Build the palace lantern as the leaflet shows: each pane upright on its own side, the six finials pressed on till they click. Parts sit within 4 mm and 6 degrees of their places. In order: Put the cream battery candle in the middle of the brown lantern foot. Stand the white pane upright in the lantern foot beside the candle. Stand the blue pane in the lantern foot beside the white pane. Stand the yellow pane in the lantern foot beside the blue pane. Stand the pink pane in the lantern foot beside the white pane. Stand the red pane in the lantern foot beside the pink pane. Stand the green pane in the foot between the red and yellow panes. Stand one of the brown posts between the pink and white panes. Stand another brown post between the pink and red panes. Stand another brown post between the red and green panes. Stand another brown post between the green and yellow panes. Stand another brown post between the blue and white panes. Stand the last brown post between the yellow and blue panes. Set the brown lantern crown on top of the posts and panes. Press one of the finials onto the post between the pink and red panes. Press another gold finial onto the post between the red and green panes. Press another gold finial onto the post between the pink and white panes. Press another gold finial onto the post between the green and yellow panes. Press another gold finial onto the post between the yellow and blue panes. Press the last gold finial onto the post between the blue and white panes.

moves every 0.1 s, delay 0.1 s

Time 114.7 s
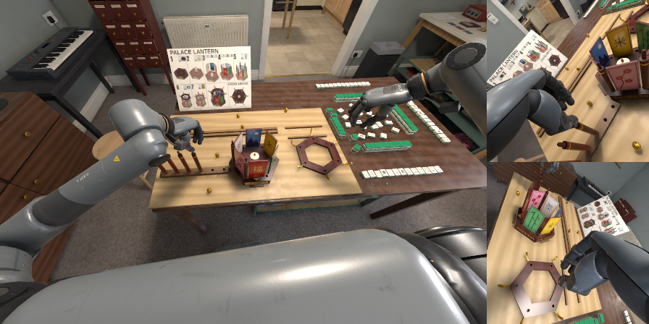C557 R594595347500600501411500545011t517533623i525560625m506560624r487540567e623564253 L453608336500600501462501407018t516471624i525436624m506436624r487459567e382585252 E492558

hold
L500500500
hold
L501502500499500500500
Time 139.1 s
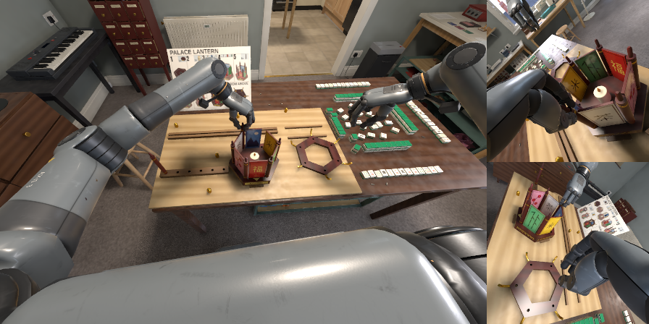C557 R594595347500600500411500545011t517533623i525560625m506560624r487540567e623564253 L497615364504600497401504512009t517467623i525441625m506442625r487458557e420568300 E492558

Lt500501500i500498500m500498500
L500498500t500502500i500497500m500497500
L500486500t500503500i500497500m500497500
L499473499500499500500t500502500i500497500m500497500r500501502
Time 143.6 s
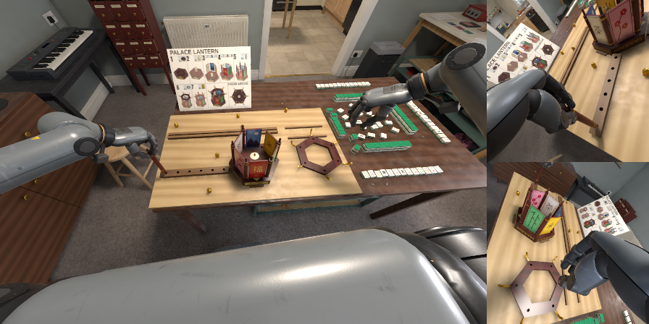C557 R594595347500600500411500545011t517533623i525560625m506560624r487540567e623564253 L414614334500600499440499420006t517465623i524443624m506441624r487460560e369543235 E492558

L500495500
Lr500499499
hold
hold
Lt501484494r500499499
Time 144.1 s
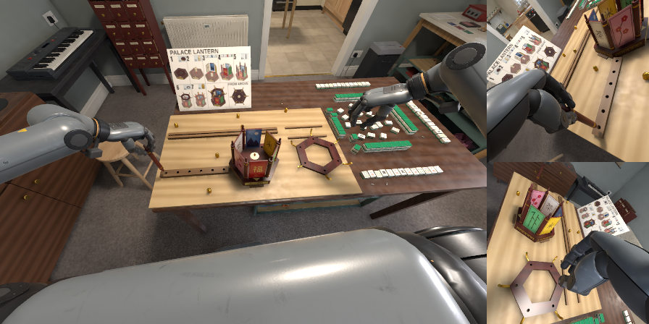C557 R594595347500600500411500545011t517533623i525560625m506560624r487540567e623564253 L415612334500600499439499420006t517465623i524443624m506441624r487459558e369542235 E492558

L506499504500497500500
L516498512500493501500
L527497521500489501500
L536496528501486500500
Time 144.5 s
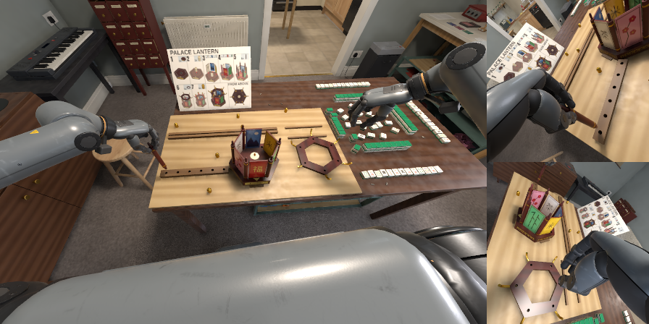C557 R594595347500600501411500545011t517533623i525560625m506560624r487540567e623564253 L421611339499600499447499415006t517464622i524443624m506441624r487458557e369549240 E492558

L541495532501484500500
L544495532501483500500
L545496530501483500500
L546497528501483500500
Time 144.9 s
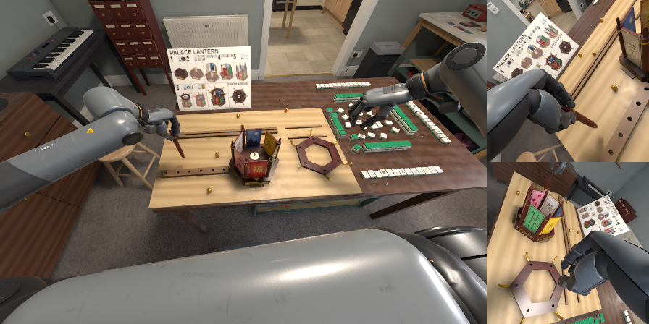C557 R594595347500600501411500545011t517533623i525560625m506560624r487540567e623564253 L439610352500600499469499405006t517464622i524443624m506441624r487458557e376566258 E492558

L547497525501483501500e531523548
L548498523501483501500e535519546
L549499521502483500500e539515544
L550500519501483500500
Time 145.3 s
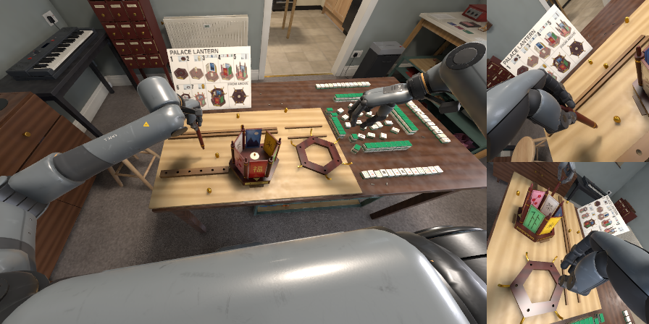C557 R594595347500600500411500545011t517533623i525560625m506560624r487540567e623564253 L460609363499600500495500400006t517464622i524443624m506441624r487458557e391575278 E492558

L550500517501484500500
L550500516501484500500t501485495r500499500
L551500514501483501500
L552500512501483501500
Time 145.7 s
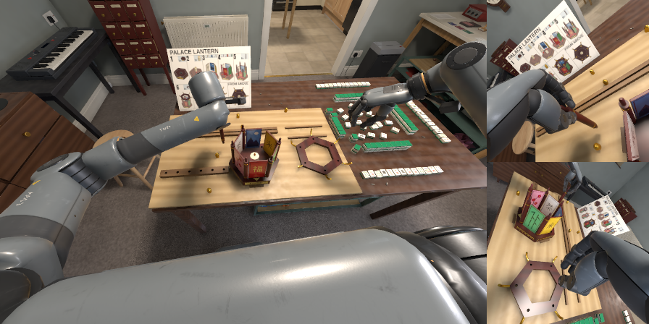C557 R594595347500600501411500545011t517533623i525560625m506560624r487540567e623564253 L481609370499600501520501402006t517465623i524443624m506441624r486457557e413578294 E492558

L553500510501484500500e558495523
L553500507501484500500e559490519
L553500504501483500500e559481517
L553500503501483500500e562479511
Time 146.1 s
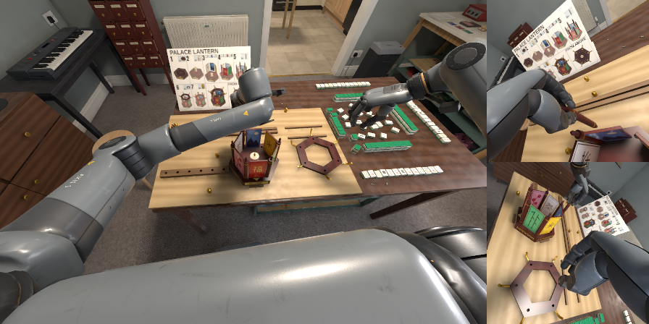C557 R594595347500600500411500545011t517533623i525560625m506560624r487540567e623564253 L504609373498600501544502410006t517465623i524443624m506441624r486457557e439573302 E492558

L548500500501485500500e561483503
L542501495500487500500e553483498
L527502490501490500500e529485498
L507503484501495499500e501493503
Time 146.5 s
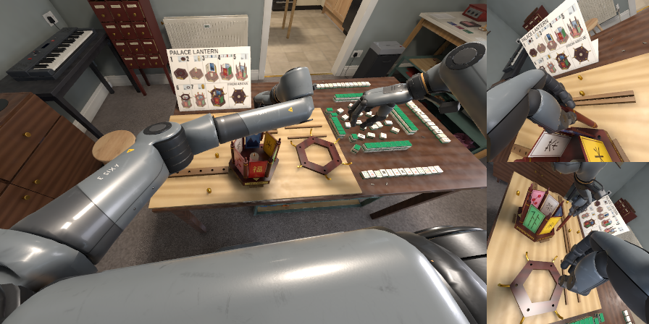C557 R594595347500600500411500545011t517533623i525560625m506560624r487540567e622564253 L521610371497600501561503421006t517465623i524443624m506441624r486457557e460565303 E492558

L496504484e487499504
hold
L498501498
L500500500
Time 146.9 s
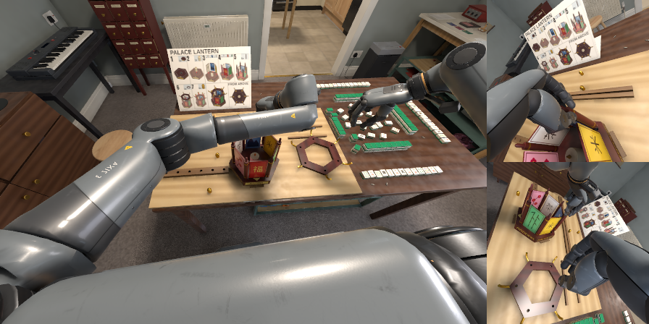C557 R594595347500600501411500545011t517533623i525560625m506560624r487540567e623564253 L521611367498600502562502421006t517465623i524443624m506441624r486457557e457565304 E492558

hold
L500500499
L499502498500500501500e499497501
L498504497e498495502
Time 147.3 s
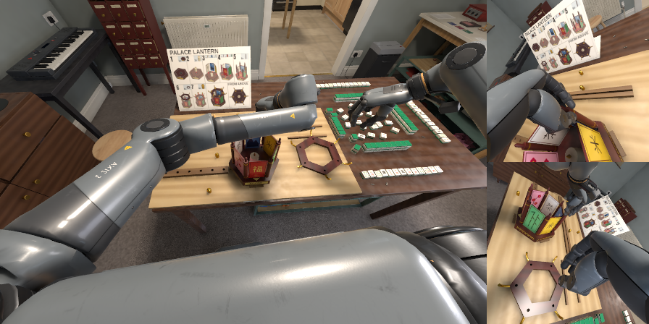C557 R594595347500600500411500545011t517533623i525560625m506560624r487540567e623564253 L521611367498600501561503421006t517465623i524443624m506441624r486457557e457565304 E492558

L499505498e497495502
L499505498e498496502
L499505499e499500500
L499504500
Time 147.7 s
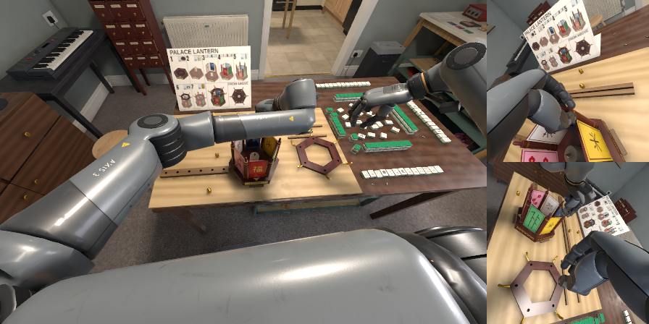C557 R594595347500600501411500545011t517533623i525560625m506560624r487540567e623564253 L520613366497600502561503421006t517465623i524443624m506441624r486457557e455564304 E492558

L500505500
L500504500
hold
hold
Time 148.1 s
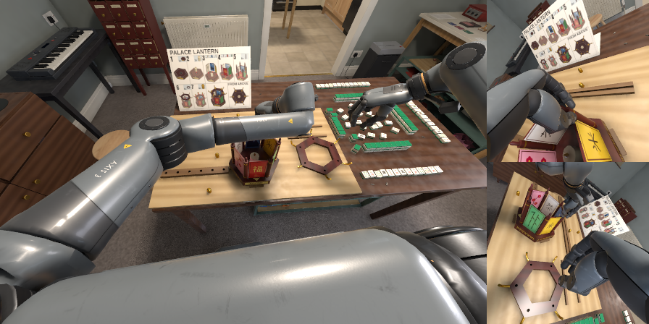C557 R594595347500600500411500545011t517533623i525560625m506560624r487540567e623564253 L520615366497600501561503421006t517465623i524443624m506441624r486457557e456565304 E492558

L500500499
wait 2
L500501500t500489496i500505498m500508496
Lt500496499i500502499m500503499
Lt500501500i500499500m500499500
Lt500501500
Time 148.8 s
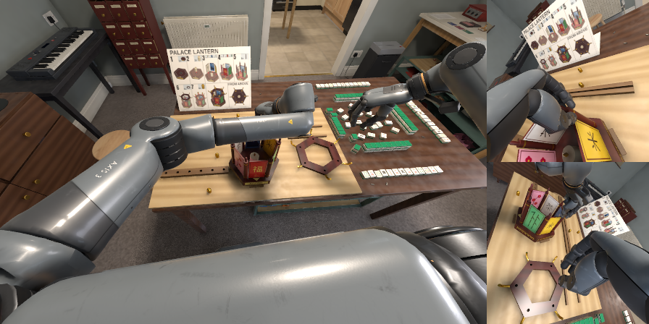C557 R594595347500600500411500545011t517533623i525560625m506560624r487540567e623564253 L520615366497600501561503421007t516466623i524443624m506441624r486457557e456565304 E492558

Lt500502500i500498500m500498500
R500502500500501500500t500498500i500503499m500503500 L500498500i500498500
R501514499500504500500t500492500i501508499m500508500 L499486500m500499500e497491503
R502528497500508500500t500487500i501513500m500513500 L496472498500501500500e491476508
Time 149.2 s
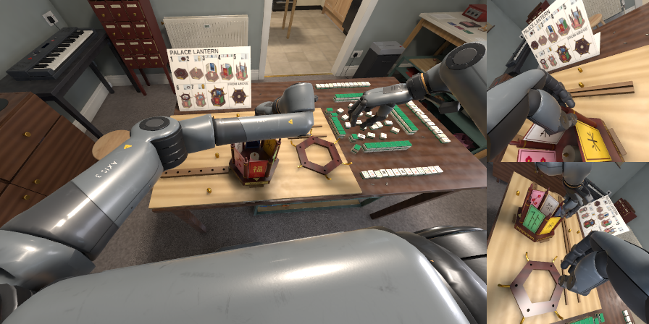C557 R594596347500600501411500546014t517532624i525562624m506562624r487540567e623565252 L520615366497600501561503421012t516468623i525441624m506438624r486457557e455563304 E492558

R502540496501512501500t500484500i501516500m500516500 L481468493500507500500t500501500i500498500m500499500r500502504e466469511
R502547496501515501500 L464471486499513500500i500497500m500499500r500502506e443475508
R502550495501516500500 L453474482499516500500t500502501i500497501r500502507e432486500
R502550495501516500500 L450476481499516500500r500501505e434490493
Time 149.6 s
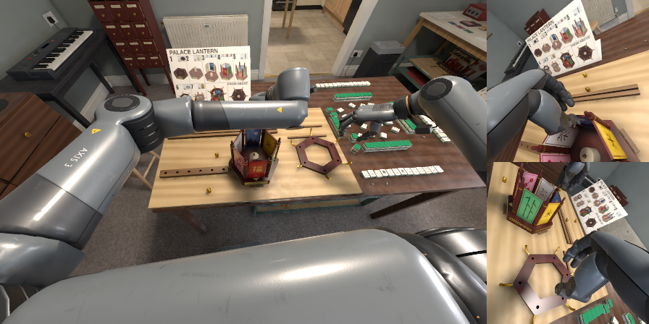C557 R595614346499600501422499562046t517516624i526578624m506579624r487540567e621571244 L510601362498600502551503414014t516469623i525438624m506437624r487459561e434553307 E492558

R503551496502516500500 L451479482499517500500m500499500r500500504e435491486
R504550496502515500500 L452481482499517500500e436490479
R503544496501513500500 L451483481499517501500
R502535497501511500500 L448486480498517501500
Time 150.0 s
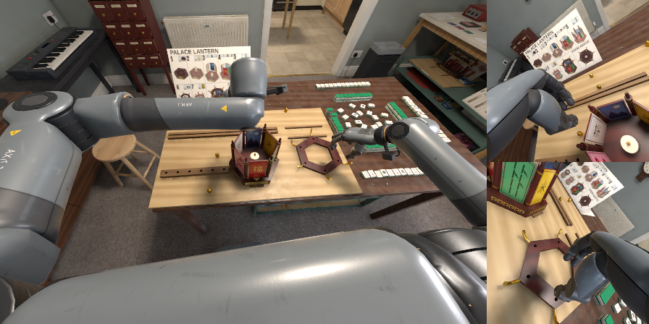C557 R597636344499600502438498578048t517514624i527579624m506579624r487540567e618578237 L489593355499600503528503404017t516470624i525437625m506436624r487460566e407549299 E492558

R501519498 L447491480498517500500e442500457
R500506499 L447495480499517500500e446498450
L447498480500517500500e450491443
R500500500 L448499481499517500500e456483437
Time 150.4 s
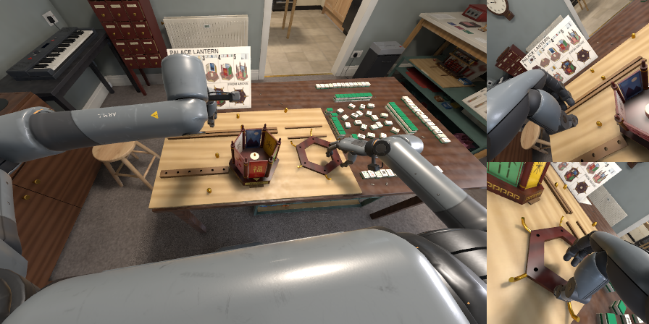C557 R597643343499600503443497582049t517514624i527579624m506579624r487540567e617581236 L467590346499600502503502400017t516470624i525437625m506436624r487460566e383548278 E492558

L449500480499517500500e465478433
L449499480499517500500e474470430
L447500480499517500500
L447501481499517500500
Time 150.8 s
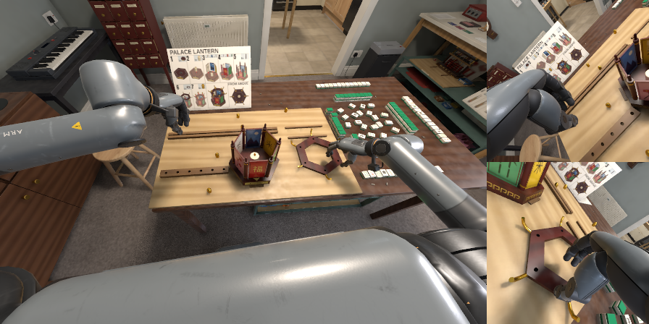C557 R597642343500600503443497582049t517514624i527579624m506579624r487540567e617580236 L445589338499600501477501403017t516470624i525437625m506436624r487460566e371535248 E492558

L448500481499516500500
L447500481499516500500
L447500481499517500500
L447500481499517500500
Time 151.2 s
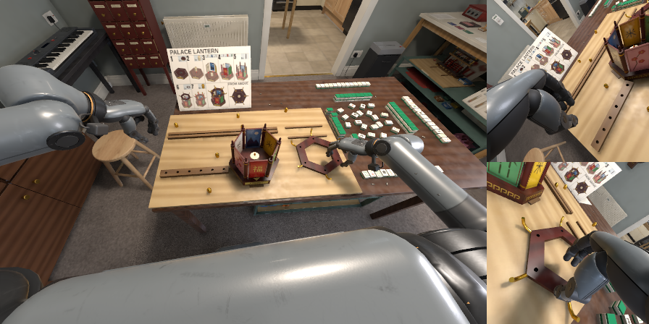C557 R597642343500600503443497582049t517514624i527579624m506579624r487540567e617580236 L422589329499600501454501411017t516470624i525437625m506436624r487460566e374521226 E492558

L447500481499517500500
L451503482499517500500
L464511487499516500500
L480518492499513500500
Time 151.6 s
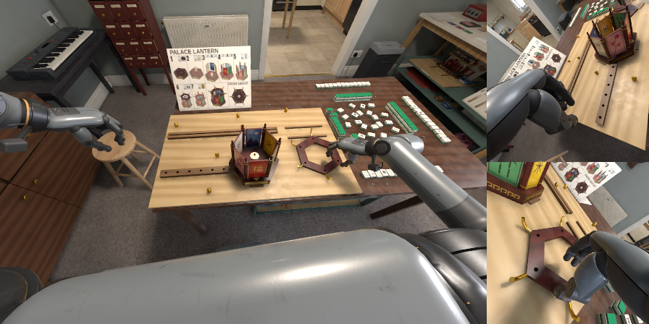C557 R597642343500600503443497582049t517514624i527579624m506579624r487540567e617580236 L401590322500600502433501425017t516470624i525437625m506436624r487460566e377518220 E492558

L491514497
L498506499499503500500
hold
hold
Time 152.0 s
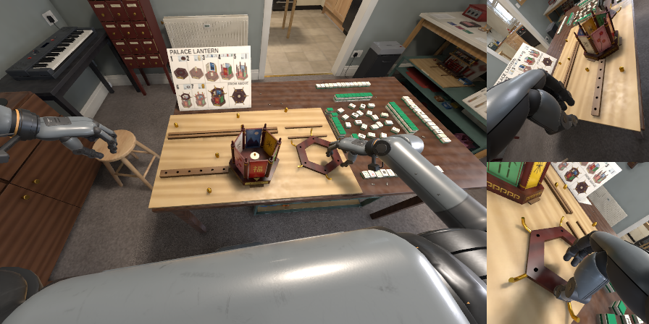C557 R597642343500600503443497582049t517514624i527579624m506579624r487540567e617580236 L398594320500600501427501432017t516470624i525437625m506436624r487460566e376519221 E492558

R500511499500501500500
R501523498499501499500
R501526498499501499500
R500521499t500503500i500497500m500498500
